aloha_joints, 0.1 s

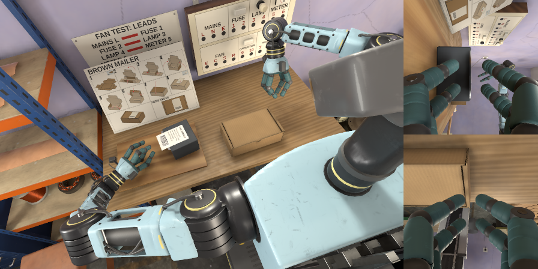R joints 91 27 -91 69 -71 106 -46, 483 -144 942, -42 4 -91, -1 -100 -5, 12, tips 18 -14 131, 19 14 131, -19 14 131, -19 -14 131. L joints 51 76 -99 67 27 76 -138, 468 393 864, 56 -83 0, 0 1 100, 28, tips 18 22 131, 19 -22 131, -19 -22 131, -19 22 131. Torso joints 652. Base. Camera -27 224 1559, 57 -6 -82, -28 -95 -12
[0.895, 1.331, -1.725, 1.164, 0.477, 1.331, -2.404, 0.25, 0.018, 0.022, 0.131, 0.019, -0.022, 0.131, -0.019, -0.022, 0.131, -0.019, 0.022, 0.131, 1.581, 0.473, -1.580, 1.201, -1.231, 1.856, -0.800, 0.11, 0.018, -0.014, 0.131, 0.019, 0.014, 0.131, -0.019, 0.014, 0.131, -0.019, -0.014, 0.131, 0.652, 0.000, 0.000, 0.000]

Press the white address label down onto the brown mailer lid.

[0.905, 1.327, -1.714, 1.215, 0.470, 1.269, -2.419, 0.25, 0.018, 0.021, 0.131, 0.019, -0.023, 0.131, -0.019, -0.022, 0.131, -0.019, 0.022, 0.131, 1.580, 0.474, -1.580, 1.201, -1.231, 1.856, -0.801, 0.10, 0.018, -0.015, 0.131, 0.019, 0.014, 0.131, -0.019, 0.014, 0.131, -0.019, -0.014, 0.131, 0.652, 0.000, 0.000, 0.000]
